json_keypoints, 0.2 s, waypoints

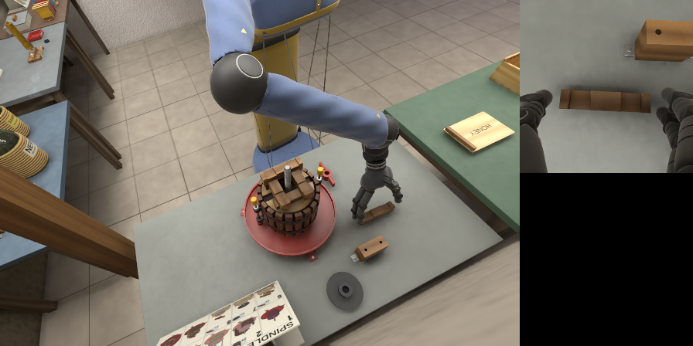R 809 -97 778, 45 -5 -89, -11 -99 0, 151, tips 0 -88 176, 15 86 178, -15 85 178. Base. Camera 993 -583 1631, -54 18 -82, 47 87 -11
{"arm": {"points": [755.6, -91.2, 885.0, 819.2, -12.5, 778.0, 799.7, -182.2, 778.0], "thumb": [0.0, -87.7, 176.5], "index": [15.2, 86.0, 177.8], "middle": [-15.2, 85.4, 178.1]}, "base": [0.0, 0.0, 0.000]}

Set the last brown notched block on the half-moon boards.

{"arm": {"points": [754.3, -92.0, 866.3, 818.1, -13.3, 759.5, 798.9, -182.8, 759.2], "thumb": [0.0, -87.6, 176.5], "index": [15.2, 85.5, 177.6], "middle": [-15.2, 85.7, 178.0]}, "base": [0.0, -0.1, -0.001]}
